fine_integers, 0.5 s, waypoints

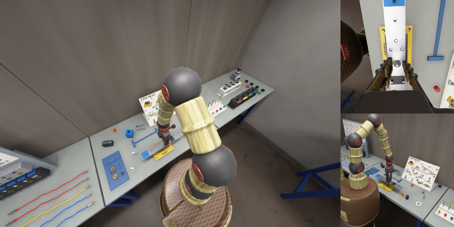R 397 -37 955, 0 0 -100, 100 0 0, 33. Base. Camera 40 149 1820, 52 -35 -78, -55 -84 0
39706,-3663,95512,22146,22249,-1,3293,0,0,0

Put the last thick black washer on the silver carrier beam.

39382,4934,100512,22108,22272,-15,3614,31,-11,0
